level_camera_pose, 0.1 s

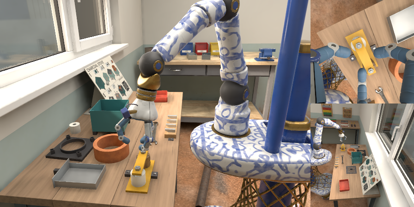R -66 377 628, -21 96 -16, -48 4 87, 46, tips 0 -31 133, 27 15 132, -27 15 132. Base. Camera 523, -1 36 93, 100 2 0
R483594407479596484452504587046t500500500i500500500m500500500 B500500500

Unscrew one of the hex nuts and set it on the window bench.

R483599406490599493485505599046
